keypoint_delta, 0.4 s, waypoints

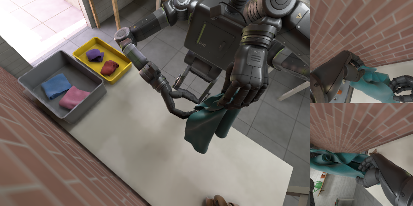R 182 501 224, 97 -9 -23, -19 30 -93, 24, tips 15 27 124, 21 67 125, 4 67 125, -12 67 121, -28 69 109. L 205 340 175, -7 96 -29, 23 30 93, 1, tips 15 -43 122, 22 -59 125, 4 -59 125, -13 -56 122, -27 -55 109. Base. Camera 892, 6 90 42, 100 -7 0

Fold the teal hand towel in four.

R519499495499502496501499505t500500499i500500500m500500500r500500500l500500500 L500500500499498496501501504t504474486i498519492m501510495r500503499l500500500 B500500500
